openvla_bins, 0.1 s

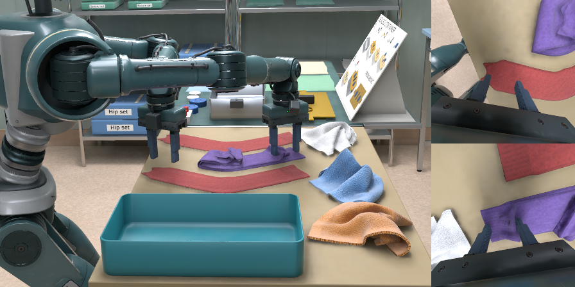R 180 13 1702, 3 95 31, -92 15 -36, 52. L -124 28 1591, 4 95 32, 86 14 -49, 51. Base. Camera 576, -3 -95 -32

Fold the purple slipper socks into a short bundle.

128 128 128 128 128 128 122 127 129 128 128 128 128 119 128 128 128
